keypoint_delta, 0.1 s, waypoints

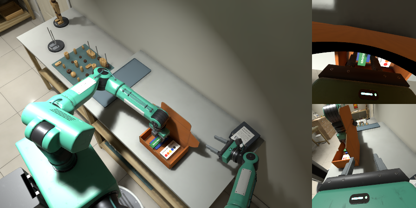R 292 1212 571, -69 34 64, 68 1 73, 60. L 24 1323 654, 0 100 1, 71 0 -71, 40. Base. Camera 1380, 0 83 55, 100 0 0

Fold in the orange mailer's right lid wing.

R499500500501500501502500500 L485463505514495485525505495 B500500500
